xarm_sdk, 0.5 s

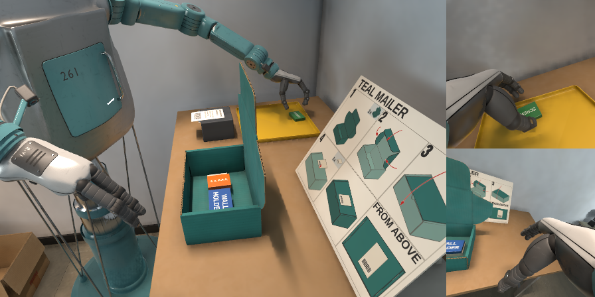R 431 -314 232, 14 35 -92, 98 -17 8, 96, tips 15 -12 123, 21 106 124, 4 106 125. L 584 484 63, 29 -32 -90, -82 -56 -7, 58, tips 15 -10 124, 21 -83 125, 5 -83 126. Base. Camera 730 -556 512, -34 78 -52, 93 35 -9
right.set_servo_cartesian([430.7, -313.8, 232.4, 174.9, -21.9, 81.9])
right.set_gripper_position(850)
right.move_thumb(15.1, -12.1, 123.1)
right.move_index(21.2, 105.7, 124.2)
right.move_middle(4.1, 106.4, 125.3)
left.set_servo_cartesian([584.5, 483.6, 62.8, -175.9, -25.1, -57.4])
left.set_gripper_position(513)
left.move_thumb(15.1, -10.1, 124.4)
left.move_index(21.1, -83.1, 125.5)
left.move_middle(4.6, -83.0, 125.7)
base.move(0.0, 0.0, 0.0)

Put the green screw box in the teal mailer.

right.set_servo_cartesian([430.8, -313.9, 232.4, 174.9, -21.9, 81.9])
right.move_thumb(15.0, -12.0, 123.1)
right.move_index(21.2, 105.6, 124.3)
right.move_middle(4.0, 106.3, 125.3)
left.set_servo_cartesian([586.6, 487.6, 27.3, -175.8, -25.1, -57.4])
left.set_gripper_position(418)
left.move_thumb(15.1, -18.8, 123.9)
left.move_index(21.1, -75.8, 125.0)
left.move_middle(4.5, -78.0, 124.8)
